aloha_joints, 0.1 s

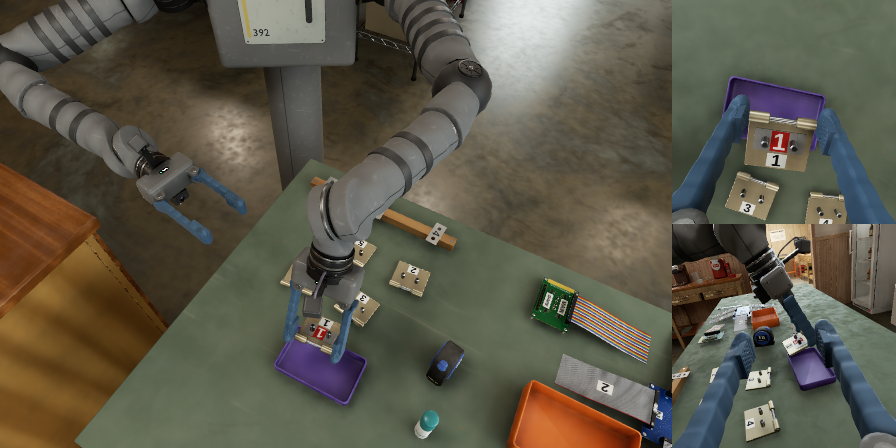R joints 64 63 -85 122 -56 -16 -46, 566 -95 218, 65 76 0, 76 -65 1, 63. L joints 85 17 -84 62 -127 82 -3, 746 58 120, 36 -18 -91, -44 -90 0, 69. Camera 1015 89 826, -58 1 -81, 3 100 0
[1.490, 0.294, -1.471, 1.088, -2.222, 1.426, -0.051, 0.55, 1.117, 1.097, -1.488, 2.129, -0.976, -0.287, -0.795, 0.51]

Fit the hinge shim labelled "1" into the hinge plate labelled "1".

[1.445, 0.261, -1.463, 0.991, -2.201, 1.354, -0.133, 0.44, 1.117, 1.097, -1.489, 2.129, -0.975, -0.287, -0.795, 0.51]
